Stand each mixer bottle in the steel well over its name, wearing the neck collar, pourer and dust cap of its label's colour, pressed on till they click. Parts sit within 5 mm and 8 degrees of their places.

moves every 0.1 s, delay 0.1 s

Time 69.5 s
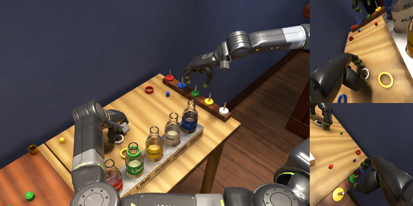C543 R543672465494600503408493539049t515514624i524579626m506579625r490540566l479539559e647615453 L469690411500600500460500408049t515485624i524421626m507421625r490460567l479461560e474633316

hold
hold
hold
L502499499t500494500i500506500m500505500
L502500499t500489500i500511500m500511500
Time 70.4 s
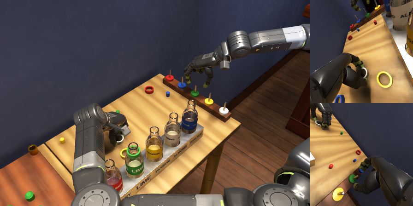C543 R543672465494600503408493539049t515514624i524579626m506579625r490540566l479539559e647615453 L469691411500600500460500408032t515478625i524432627m507432626r490460567l479461560e474634315

Lt502484495i499505497m499504497r500500497l501500497
L501498499t502484496i499507498m500506498r500500497
L501488499t501485497i499509498m500507498r500500497l501499497
L503474499499499500500r500500497
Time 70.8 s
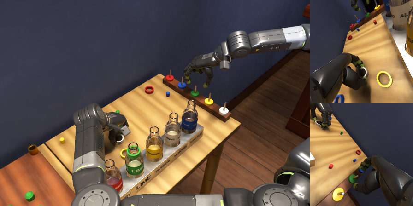C543 R543672465494600502408493539049t515514624i524579626m506579625r490540566l479539559e647616453 L469691411500600500460500408030t515476624i524430625m506430625r490460563l479461557e474633315

L508459499498498501500r500500497l501500498e499480497
L515451498497497502500r500500497l500500498e499476497
L522449497496496502500e499476499
L528451496495496501500r500499497l500500498e500478500
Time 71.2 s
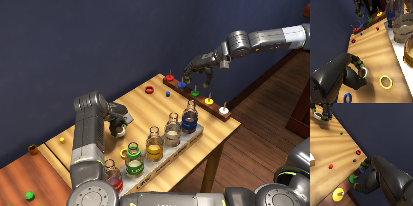C543 R543671465494600503408493539049t515514624i524579626m506579625r490540566l479539559e647615453 L473674410498600497463496407030t515476624i524431625m506431625r490460560l479460554e473625314

L532453495495496501500e501477501
L535456495495496502500r500499498l500499498
L538460494495496502500
L541464494495496501500
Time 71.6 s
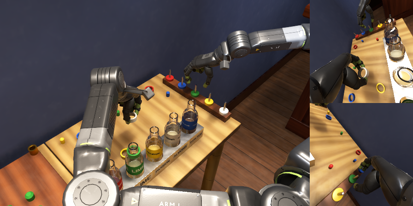C543 R543671465494600503408493539049t515514624i524579626m506579625r490540566l479539559e647615453 L486656408496599490469489405030t515476624i524431625m506431625r490459557l479460552e474616314

L545469493495496501500r500499499l500499499
L548476492495496501500
L549484492495497501500
L545492492496497501500r499498499
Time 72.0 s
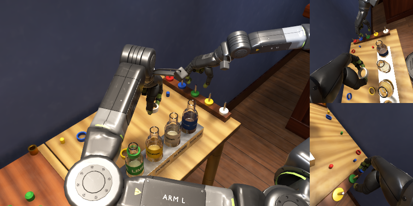C543 R543672465494600502408493539049t515514624i524579626m506579625r490540566l479539559e647615453 L504644404495598483475482405030t515476624i524431625m506431625r490458556l478458551e475609319

L532501494e503491508
L518507496499499500500
L508507498
hold
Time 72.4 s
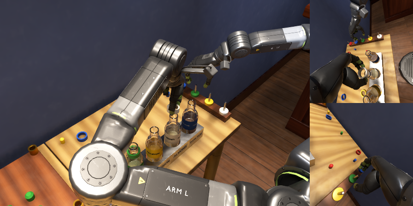C543 R543672465494600502408493539049t515514624i524579626m506579625r490540566l479539559e647615453 L515645402494598480478479405030t515476624i524431625m506431625r490457556l478458551e476607321

L501500499500500499500
hold
hold
hold
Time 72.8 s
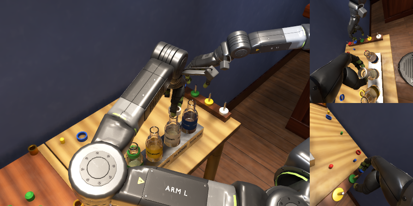C543 R543672465494600503408493539049t515514624i524579626m506579625r490540566l479539559e647615453 L516646402495598480478479405030t515476624i524431625m506431625r490457556l478458551e476607321

hold
hold
L500499499
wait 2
L501499499
hold
R501500499t500502500i500498500m500498500
R501501499t500505500r500500499 L501501499
R500503500t500502500r500499500 L501502498
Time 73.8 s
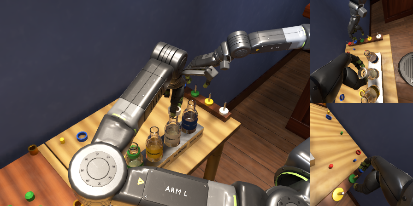C543 R543672465494600503408493539047t515515625i524578626m506578625r490540566l479539559e647616453 L515646402495598480478479405030t515476624i524431625m506431625r490457556l478458551e476607321

R500504500t500505500i500497500m500498500r500500499 L501502498
R500505500t500499500i500499500m500499500r500500501 L501502498499500501500
R500504499501500500500i500501500m500501500 L501503499
R500504499i500501500m500501500 L501503499
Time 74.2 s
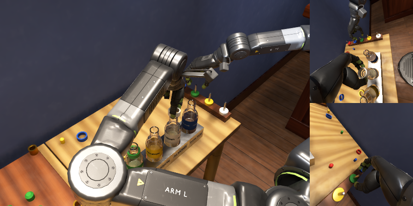C543 R543674465494600503408493540042t515518625i524576626m506576625r490540566l479539559e646617453 L515647401494598479478478405030t515476624i524431625m506431625r490457556l478458551e476608321

R500504499i500501500 L501502497
R500505500r500500499 L500502496501500500500
R500505499 L500502496503500499500
R500505499 L500503497505500499500
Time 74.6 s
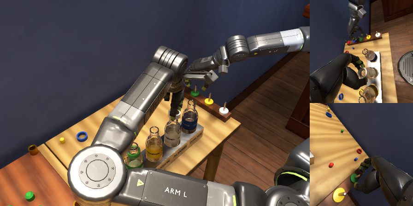C543 R542676465494600503408493539045t515517625i524577626m506577625r490540566l479539559e646618453 L515649401495598480478479405030t515476624i524431625m506431625r490457556l478458551e475609319

R500504499 L500504498507500498500
R501504500 L501504498508500498500
R501504500 L501504498509500498500
R501504500 L501504498509500498500
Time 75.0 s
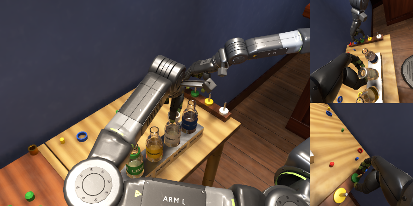C543 R542678465494600503408493539045t515517625i524577626m506577625r490540566l479539559e645619453 L515651400497599490477489403030t515476624i524431625m506431625r490457556l478458551e474612313

R500505499 L500504498507500498500
R500505499 L501504498505500499500
R501505500 L501505499
R501504500 L501505499501500500500
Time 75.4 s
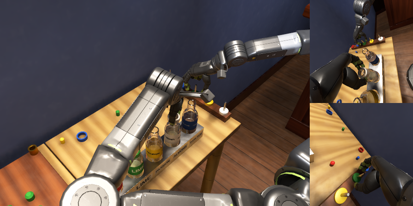C543 R542681465494600503408493539045t515517625i524577626m506577625r490540566l479539559e645620453 L515653400499600499477499403030t515476624i524431625m506431625r490457556l478458551e474615309

R501504500 L501504500
R501504500 L501504499
R501504500 L501504499
R500504500 L501504499
